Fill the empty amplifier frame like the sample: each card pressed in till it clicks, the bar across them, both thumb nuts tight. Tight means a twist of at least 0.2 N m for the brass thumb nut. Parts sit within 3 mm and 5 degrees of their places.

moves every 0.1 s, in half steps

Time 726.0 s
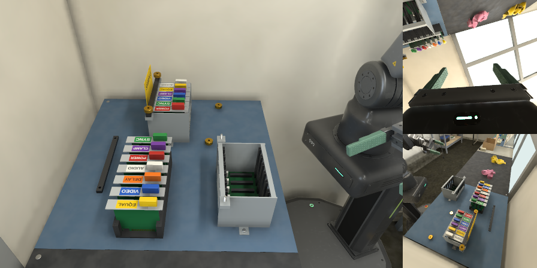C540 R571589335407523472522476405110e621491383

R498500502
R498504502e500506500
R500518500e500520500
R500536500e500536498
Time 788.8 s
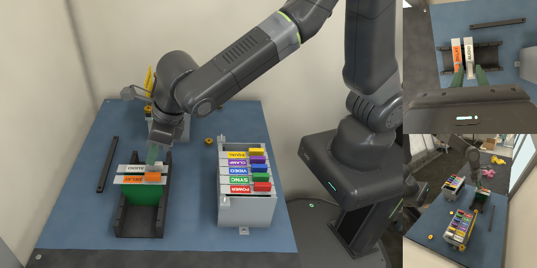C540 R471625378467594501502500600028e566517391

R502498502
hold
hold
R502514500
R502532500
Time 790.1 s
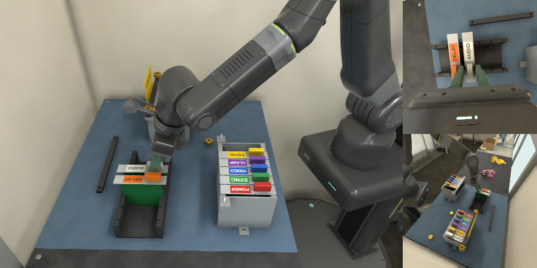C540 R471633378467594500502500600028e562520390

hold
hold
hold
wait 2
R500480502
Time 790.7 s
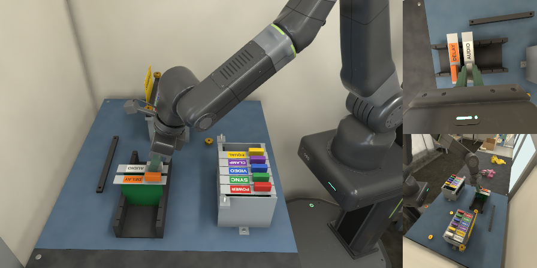C540 R471633378467594500502501600012e562520390

R500456502
R502428502
R504406501
R509396502
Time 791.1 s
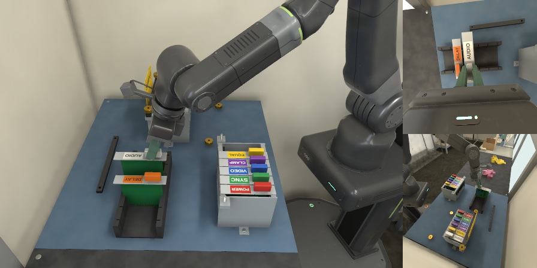C540 R472620379467594500502501600012e568516393

R517396505
R541408510
R564424516500500502500
R586448522
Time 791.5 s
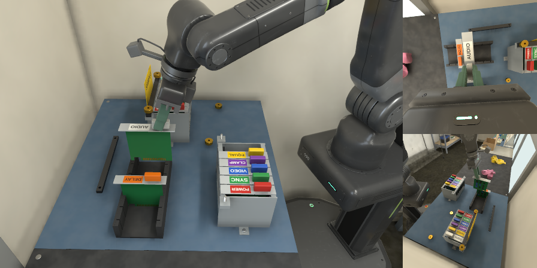C540 R477602380466594500502500600012e583509398

R596470524500500502500
R601486525500500502500
R603496526
R604500528500500502500
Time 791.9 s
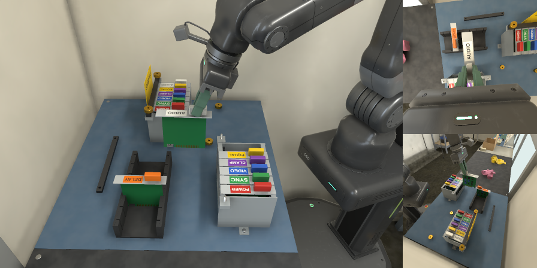C540 R498596385465594501502500600012e603503406

R603498526
R603498526500500502500
R601500525
R596506524500500502500
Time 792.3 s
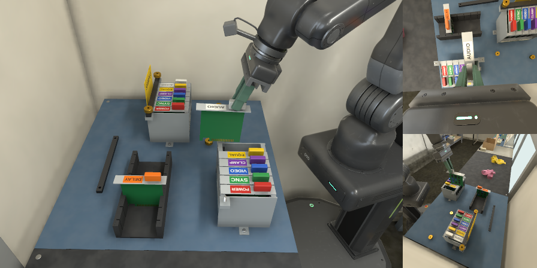C540 R520596391463593501502500600012e623502416

R586514522
R556524515
R524530507
R504524501
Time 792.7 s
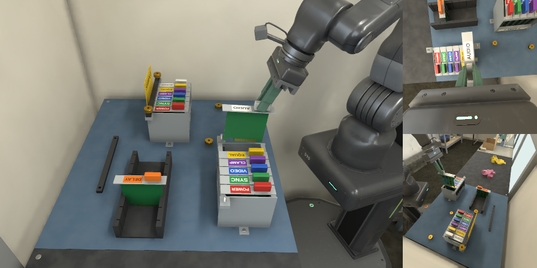C540 R536601395462593501502500600012e633503422

R500512498
R500504498
R500502500
hold
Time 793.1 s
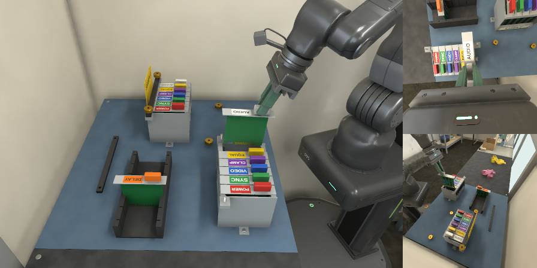C540 R536603395462593501502500600012e632503422

hold
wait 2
R498500498
hold
hold
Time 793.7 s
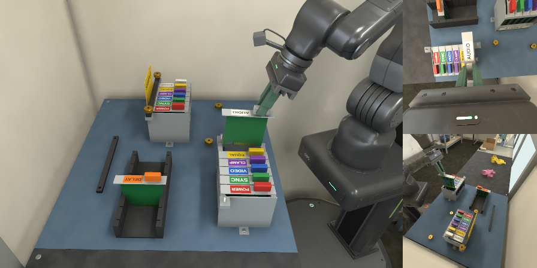C540 R535603394462593501502500600012e632503422

hold
R502506500499500504500
R502512500
R502512500
R502512500
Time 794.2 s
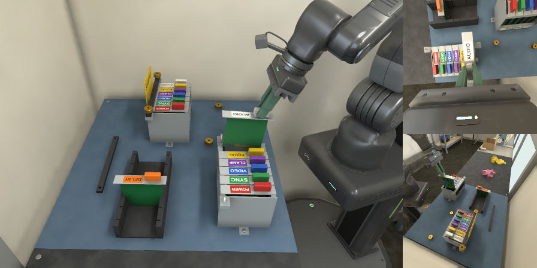C540 R536605394461592500502500600012e632503422

R502510500
R504508499
R500512500
R496516501502500498500
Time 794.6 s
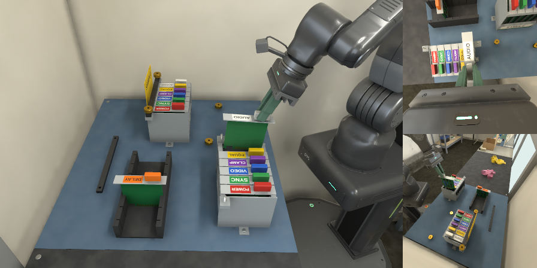C540 R536607394461592500502500600012e630502421

R492526500501500494500
R492536500498500492500
R494548501499502494500
R498558500
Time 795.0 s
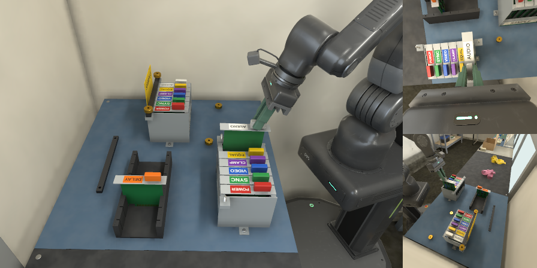C540 R534615394465594500503501600012e622502416

R500562500
R502560500
R500546500
R500532500
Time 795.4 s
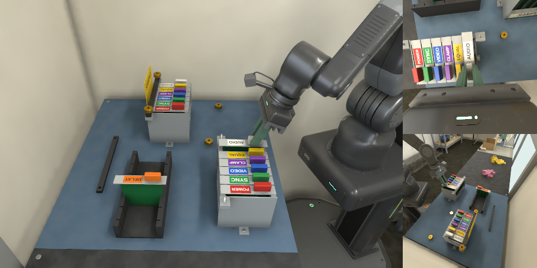C540 R535627394465594501503500600012e611502409

R500524500
R500526500
R500526500
R500530500
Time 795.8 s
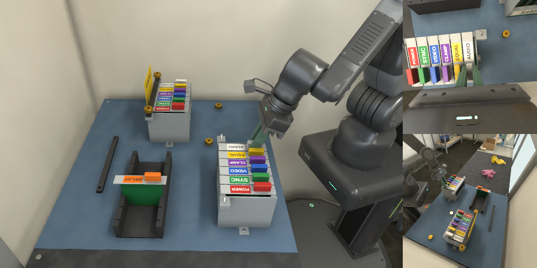C540 R534630394465594501502500600012e607502407

R502526500
R502526500500500498500
hold
hold
R500514500
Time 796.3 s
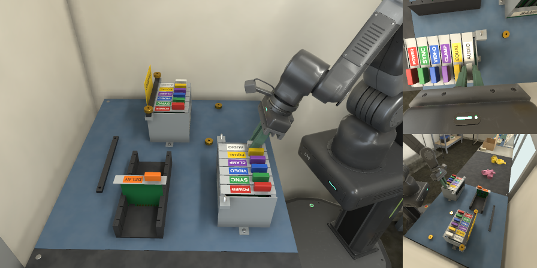C540 R534631394464593501502500600012e607502407

R500504500499500496510
R502502500499500496507
hold
hold
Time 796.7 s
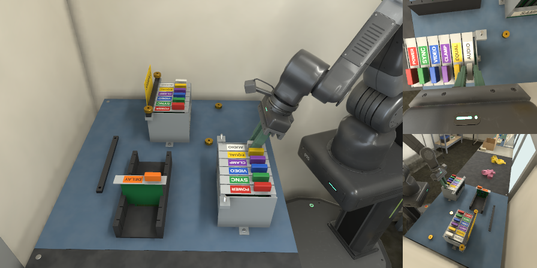C540 R534631394464593501502500600022e608502407

hold
hold
hold
hold
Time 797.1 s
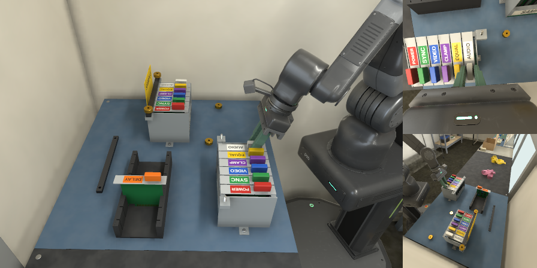C540 R534631394465594500502500600019e608502407

hold
R500480500
R496458501500502500517
R476442503498512498500
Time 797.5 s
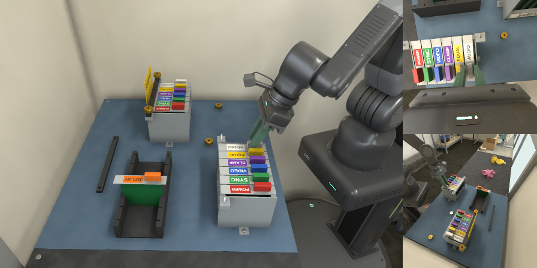C540 R534625394465594501504500600019e612502409

R451442508497522496500
R427462511495530493500
R414486511493536493500
R410500510493538493500
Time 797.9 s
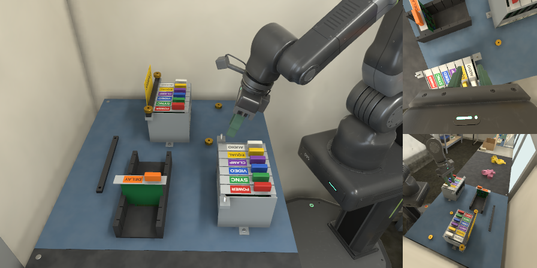C540 R518618397470595504527505596036e606502408

R413502511495538493500
R413500511495538493500
R413500511493538495500
R413500511493538495500
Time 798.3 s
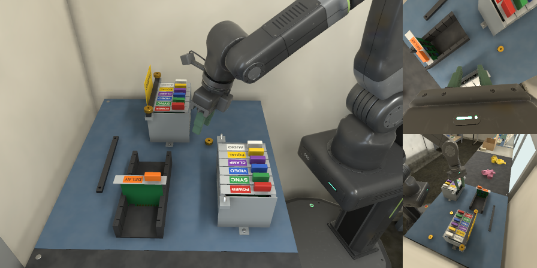C540 R499619399477597507553507584036e588506403

R413500511493538493500
R413500511495536493500
R413500511495536495500
R414498511493538495500
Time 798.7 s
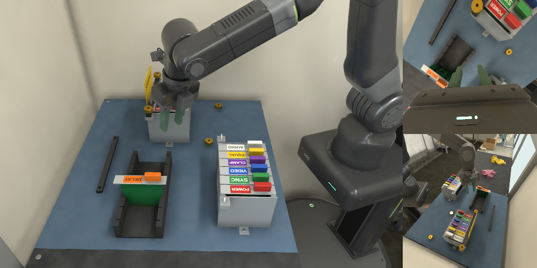C540 R479619401484598508575507566036e570513401

R414498511493538495500
R414498509493538493500
R414500509493538493500
R414500509493538495500
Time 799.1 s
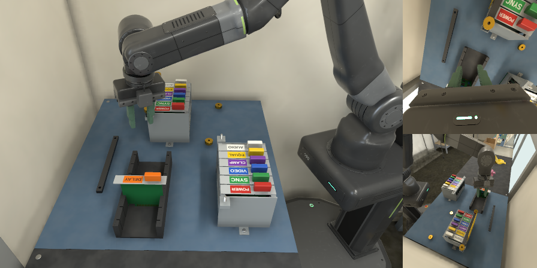C540 R463619403491599506589506544036e553524400

R414498511493536495500
R414498509493536493500
R412502509493538493500
R414516509495536495500
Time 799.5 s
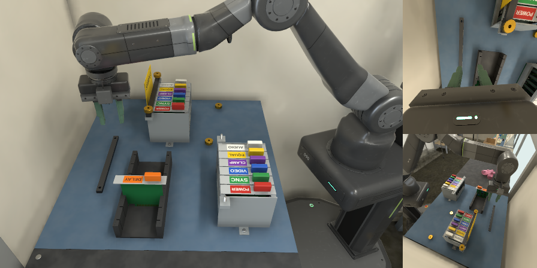C540 R444619405497600502598502518036e536540401

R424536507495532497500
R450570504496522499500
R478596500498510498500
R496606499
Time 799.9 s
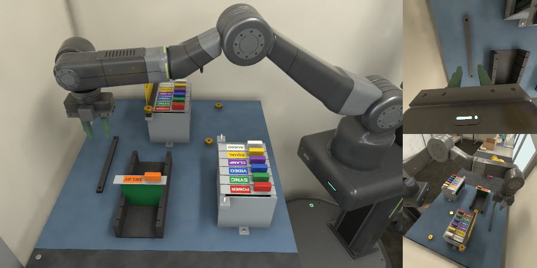C540 R432633407501600500600499501036e523559401

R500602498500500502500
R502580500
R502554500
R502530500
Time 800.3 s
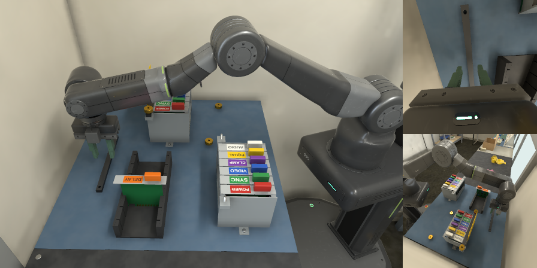C540 R432652407500600500600500501036e520565401

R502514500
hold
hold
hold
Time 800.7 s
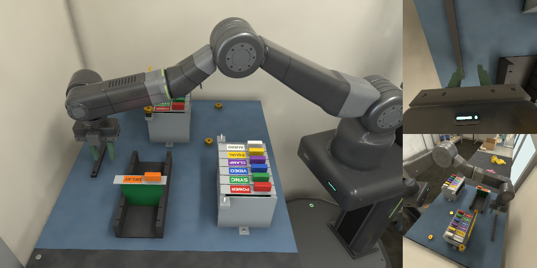C540 R432653407500600500600500501036e520566401

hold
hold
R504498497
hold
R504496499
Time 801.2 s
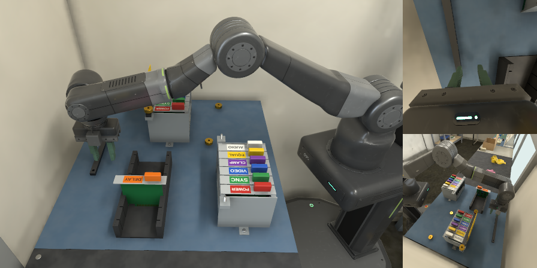C540 R432653406500600500600500501036e520565401

hold
hold
R495498515
R484498534499500504500
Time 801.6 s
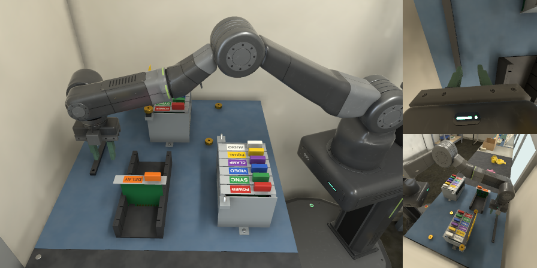C540 R431653407500600500600500501036e520566401

R472500555499500506500
R466500566499500506500
R473500556
R484498540501498504500
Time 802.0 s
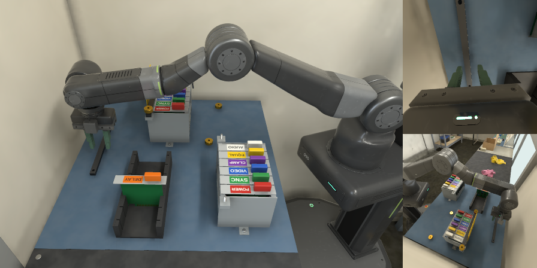C540 R425654420496600499600504501036e517572408

R490496520
R496498511500500502500
hold
hold
